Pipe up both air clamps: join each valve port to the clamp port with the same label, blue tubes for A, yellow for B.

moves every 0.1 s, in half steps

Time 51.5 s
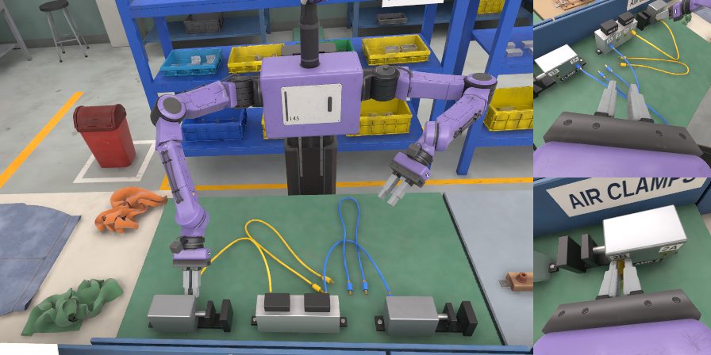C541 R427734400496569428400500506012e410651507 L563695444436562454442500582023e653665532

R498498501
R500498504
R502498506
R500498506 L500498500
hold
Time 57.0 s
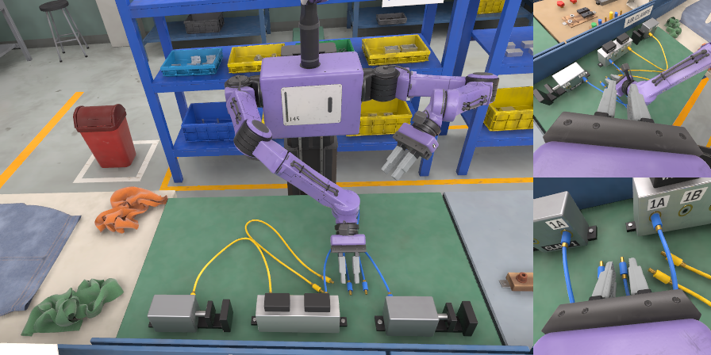C541 R537741410497560420400500504026e474664486 L563671443435562455442500582023e652661528

R498518494
hold
R500502500
R500500500500500500474
hold
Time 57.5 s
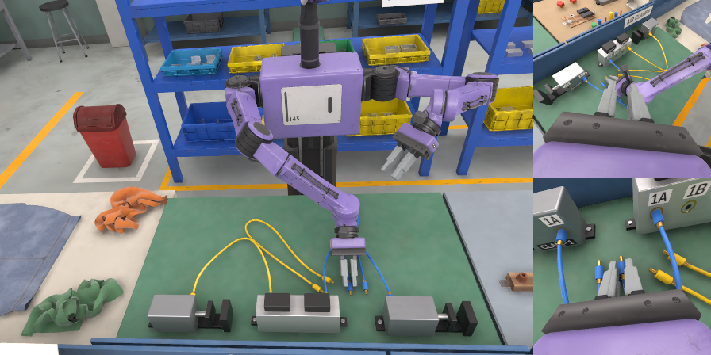C541 R537743410497560420400500504013e475666486 L563671443435562455442500582023e652661528

R500500500
hold
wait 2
R500478500
R501454502
R498418505
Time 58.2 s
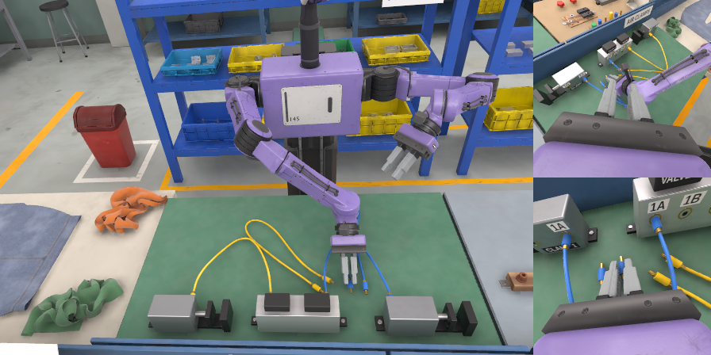C541 R537738410497560420400500504012e474664486 L563671443435562455442500582023e652661528

R494396513
R487386533
R478390555500496500500e449400512
R468410580500488500500
R456430595500478500500
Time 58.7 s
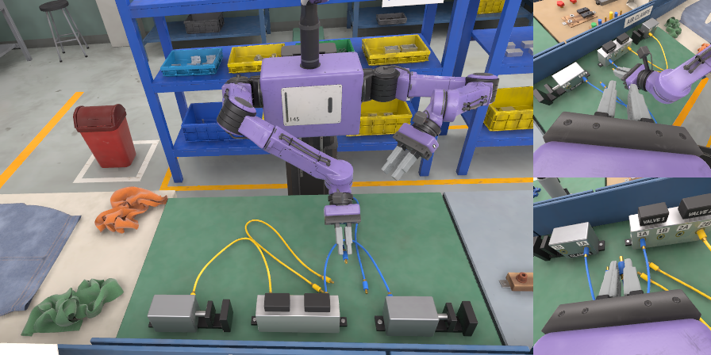C541 R533716420501560420400500499012e465645487 L563671443435561455442500582023e652661528

R445450606503468501500
R437464606503460501500
R427476602502456499500
R415484593500456500500
R404490580500458500500
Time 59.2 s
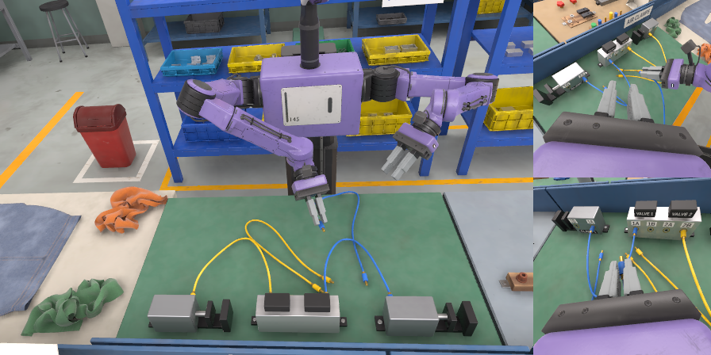C541 R520710439521560423404500473012e437634496 L563671443435561455442500582023e651661528

R391494568501464502500
R382498550503472501500
R374500534502480499500e366520618
R370502516502490499500e383528622
R365504505502498499500e403534623
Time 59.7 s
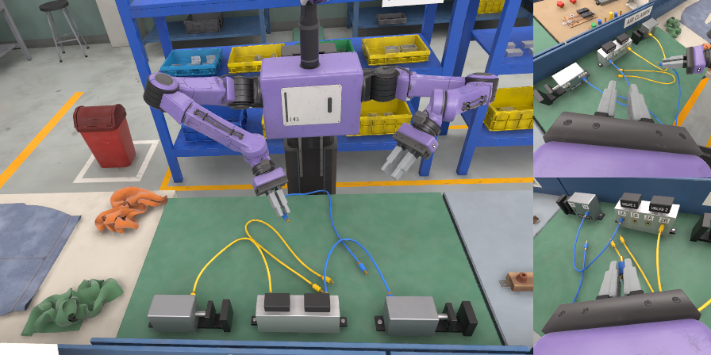C541 R491709449536560429411500455012e406637518 L563670443435561455442500582023e652661528

R364504497500504500500
R364506489500510500500
R365506482500514500500
R365508475501516502500
R365510469503520501500e474532574
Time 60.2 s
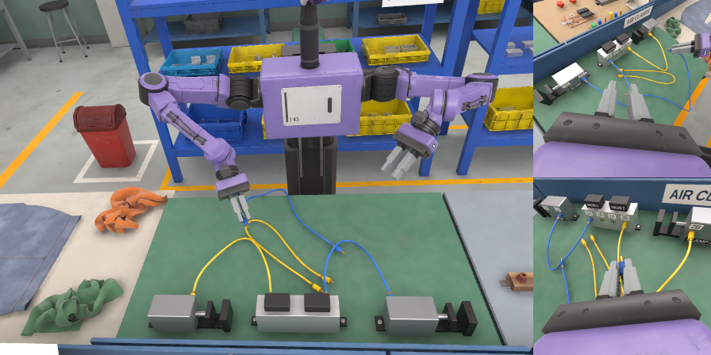C541 R462710446531560426408500462012e391647542 L563670443435561455442500582023e651662528

R365512464503522501500e484524555
R366514460500526500500e492510537
R366516454500528500500e495510521
R366518449500532500500e498512505
R370522443501534502500
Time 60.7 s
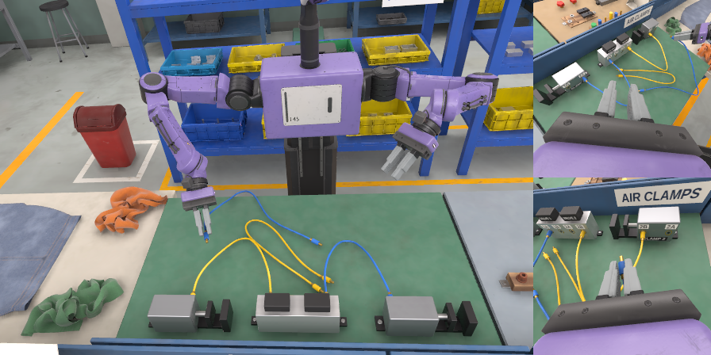C541 R436712437518560422402501478013e389650549 L563670443435561455442500582023e652661528

R375530438501534502500
R381538433501536502500
R396552426500532500500
R415566420500526500500
R445574416498516501500
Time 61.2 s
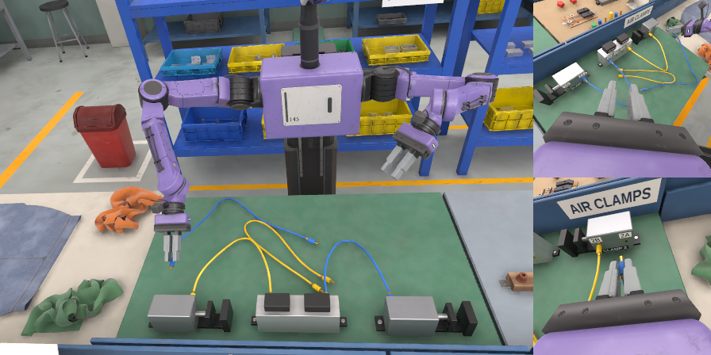C541 R411723420497561421400500504013e391651538 L563670443436562455442500582023e651661528

R471576415
R490562427
R499544445500500500500
R502522470
hold
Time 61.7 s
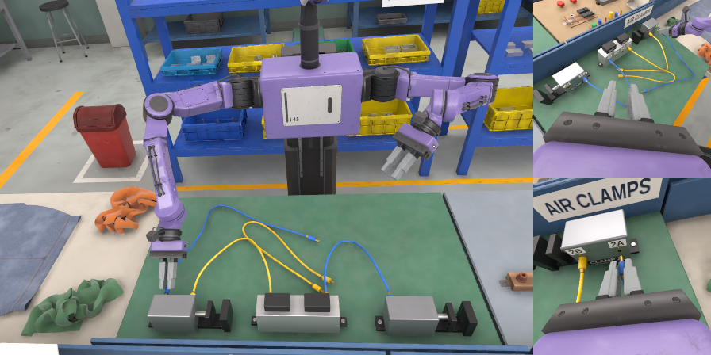C541 R408734407495560420400500506013e398655521 L563671443435562455442500582023e651661528

hold
hold
hold
hold
R502500493
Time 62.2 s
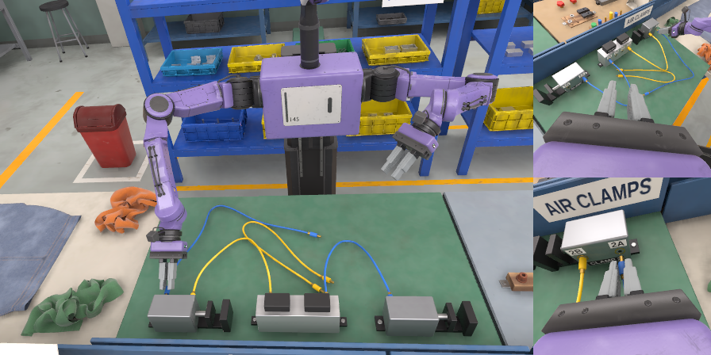C541 R408734407496560420400500506013e398655521 L563671443435562455442500582023e651661528

R501500487502502499500
R499500481
R499500479
R499500479
R500498477
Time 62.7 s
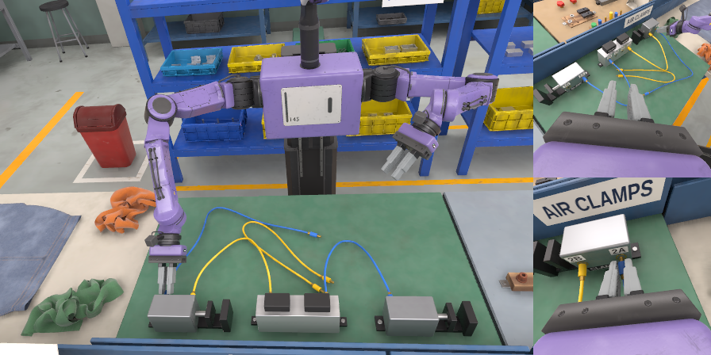C541 R408734404495561421400500506013e401654517 L563670443435561455442500582023e651661528

R499498475
R498498473
R498498471
R497498469
R496498467
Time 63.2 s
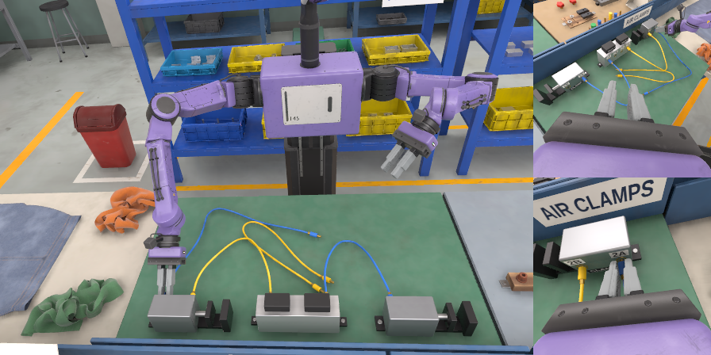C541 R408734402495563422400501507013e404653513 L563670444435561455443500582023e651661528

R496498467 L499504492
hold
R498498471
hold
hold
hold
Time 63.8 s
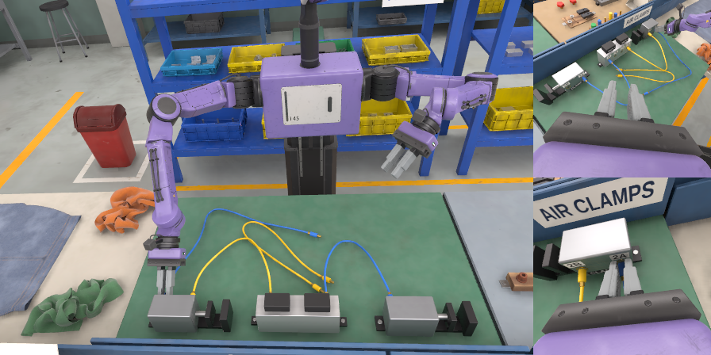C541 R408734401495563422400500507013e405652512 L563670444435561455442500582023e651661528

R497498474
R498498471
R497498469
R496498467
hold
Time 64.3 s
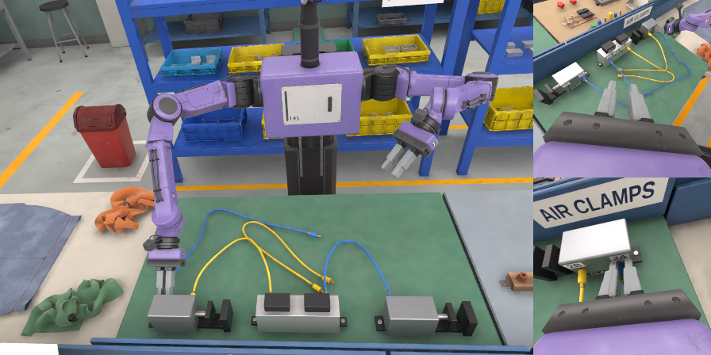C541 R408734401495563422400500506013e405652511 L564670444435561454442500582023e652661528

R497498469
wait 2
R498498482
R499498492
R500498500
R501498504 L499502496
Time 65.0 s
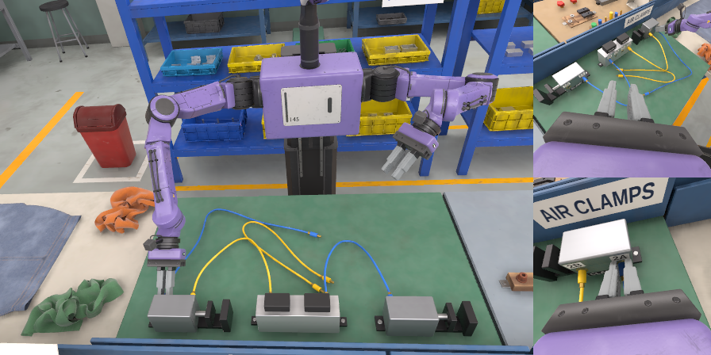C541 R408734401495562422400500507013e403653513 L563671443436562455442500582023e652661529

R501498504
R501498504 L500500500
R500498504
L500500500
R500498506
L499498503
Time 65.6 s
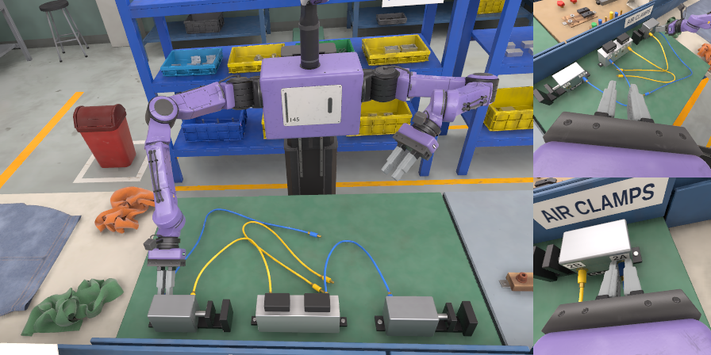C541 R408734401495561421400500506013e402654514 L563671443436562455442500582023e652661528

R500498506
R500498506500500500511
R500500504
R499500503
R500500496 L503500501
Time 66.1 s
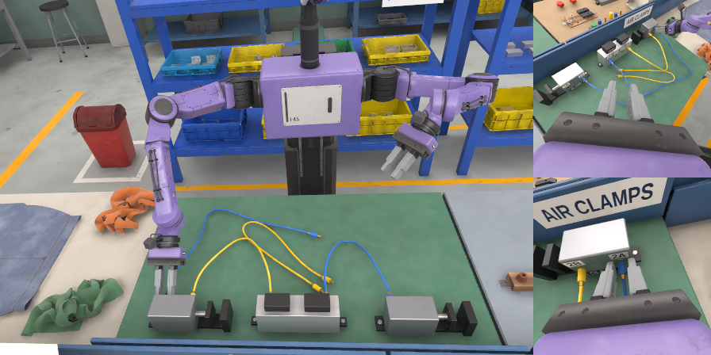C541 R408734402495561421400500506024e402654515 L563670443435561455442500582023e651661528

hold
hold
R502500499
hold
hold
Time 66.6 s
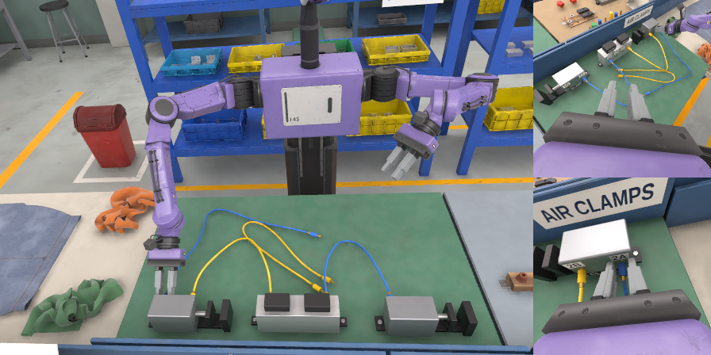C541 R408734401495561421400500506024e402654514 L563671443435562455442500582023e651661528

hold
R503486514
R507472531
R525460555
R545456571500496500500
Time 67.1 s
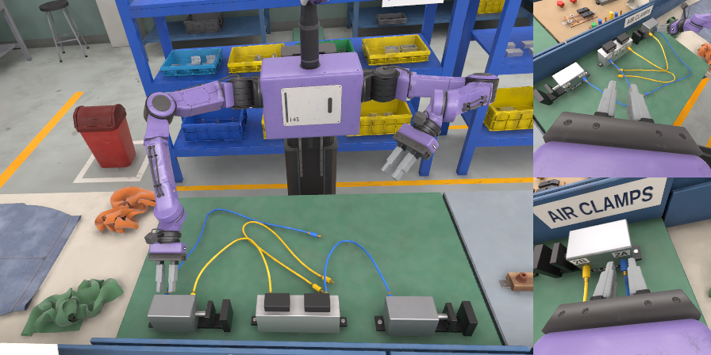C541 R410730405495561421400500506024e400652519 L563671443435562455442500582023e651661528

R573460577500488500500 L499498503
R591468579502480499500
R605478576503470501500e481484552
R611482574503464501500
R614486573503460501500
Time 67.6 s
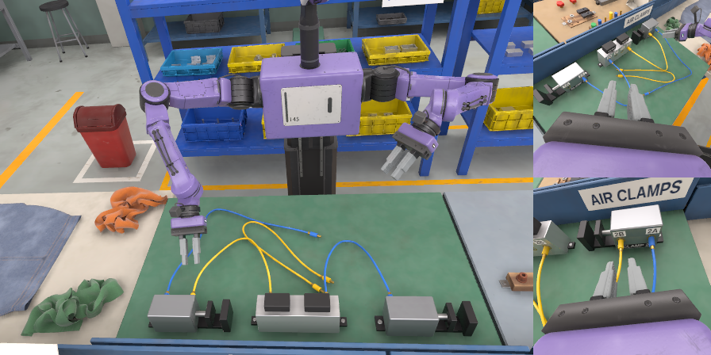C541 R428723422507561421400500491024e394649532 L563670443435562455442500582023e651661528

R616486572504460499500
R616488572504460499500
R616490572504460499500
R616492572503460501500
R616494572503462501500
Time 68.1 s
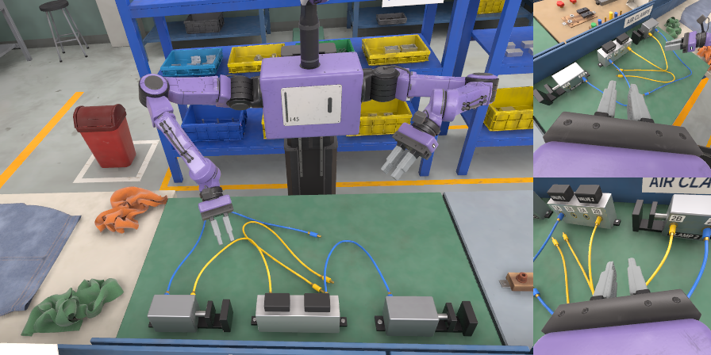C541 R453720438529563428407500463024e393645536 L563670443435562455442500582023e651661528

R616496572503462501500
R618496571503462501500
R617498570503458501500
R617500568503458501503
R612502565503456501500
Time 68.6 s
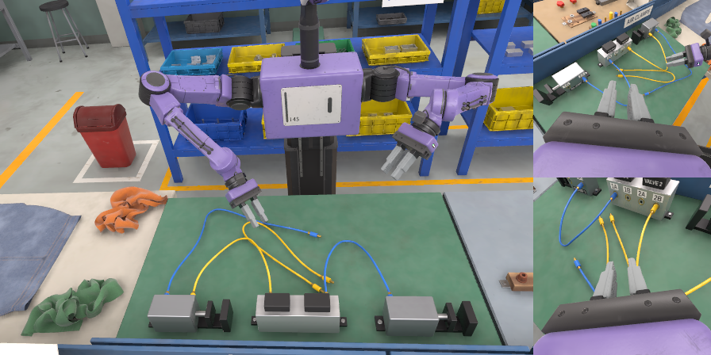C541 R478720453547565440422500438025e396641532 L563670443435562455442500582023e651661528

R604506562503456501500
R594510553503454501500
R584516543503456501500
R578530531503458501500
R570542521502464499500
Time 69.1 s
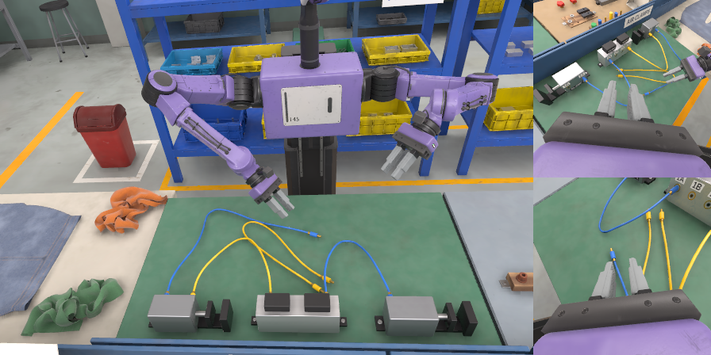C541 R498723464563566459446500416027e405636520 L563670443436562455442500582023e651661528

R554546508
R536542499500490500500
R518528496
hold
hold
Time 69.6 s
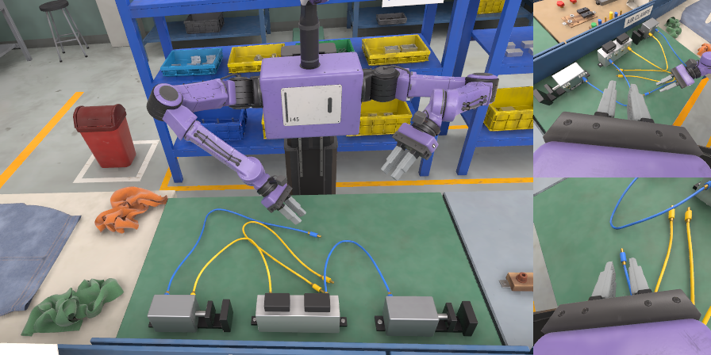C541 R506730465567567466455500411027e408643511 L563670443435562455442500582023e651661528

hold
hold
R511510494
R523520487 L500500500
R535534481500498500500
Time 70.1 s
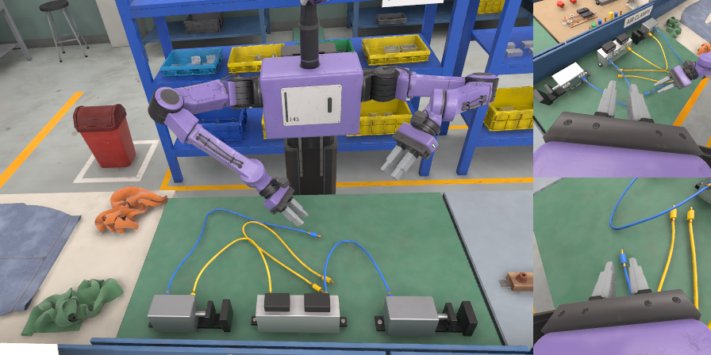C541 R509732464567567466455500411027e409645509 L563670443435562455442500582023e651661528

R539542479
R535546481
R527544486
R518536491
R511530496
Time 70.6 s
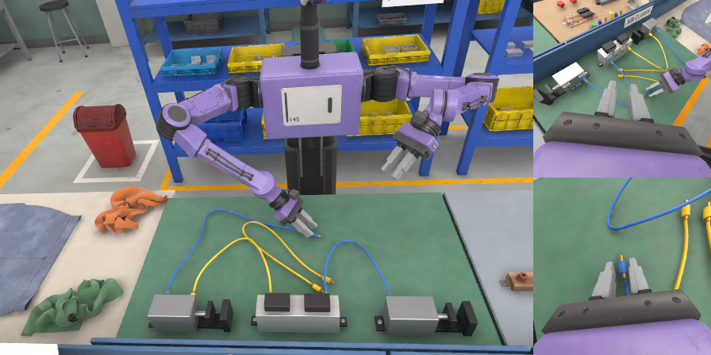C541 R515741461567567467456500410027e414655502 L563671443435562455442500582023e651661528

R506518498
R504510499
hold
R500500500499500498474
hold
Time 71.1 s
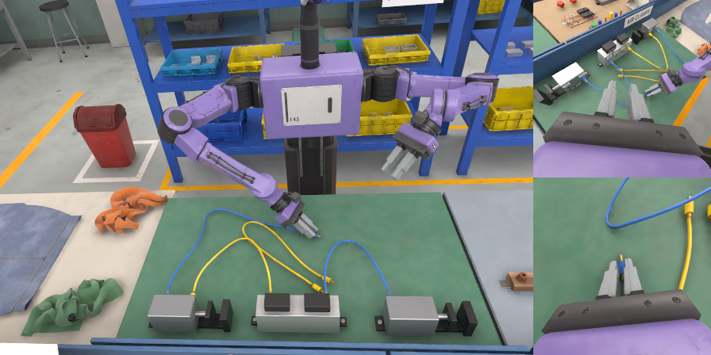C541 R516743460567566467456500410013e414658501 L563671443435562455442500582023e651661528

hold
R500500500500500500500
hold
hold
R500480500
R499456498
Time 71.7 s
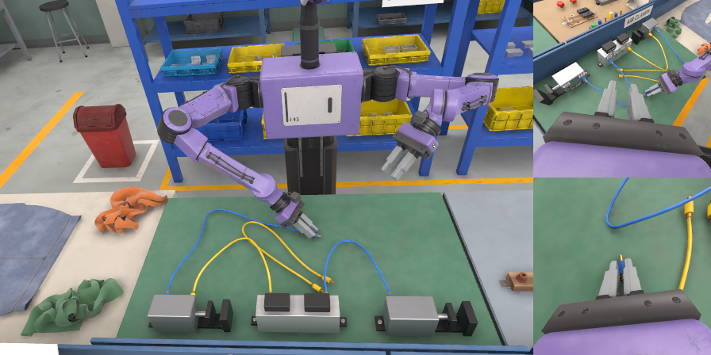C541 R516743460567566467456500410012e414658501 L563671443435562455442500582023e651661528

R499422496
R498400494
R492388479500506500500
R484390463501516502500
R476412447501528502500
